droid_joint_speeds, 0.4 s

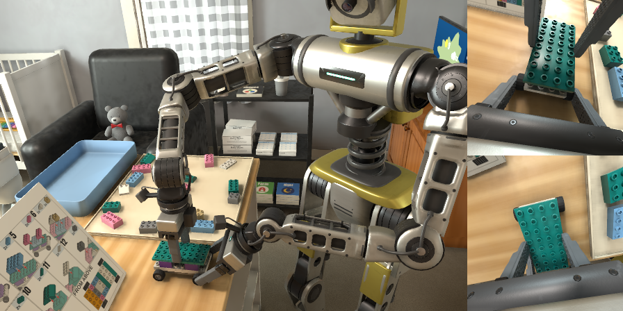R joints 75 32 -97 85 -102 74 105, 474 -151 69, 0 0 -100, -76 -65 0, 57. L joints 23 9 -60 88 14 -43 13, 437 -107 22, 51 -57 -65, -75 -66 0, 89. Torso joints 480. Base. Camera 787 502 686, -53 -71 -47, -78 62 -6

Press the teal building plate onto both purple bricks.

[0.08, 0.03, 0.04, 0.08, 0.04, 0.09, 0.03, 0.58, 0.00, 0.00, 0.00, -0.02, -0.01, 0.02, 0.00, 0.36, 0.001, 0.000, 0.000, 0.000]
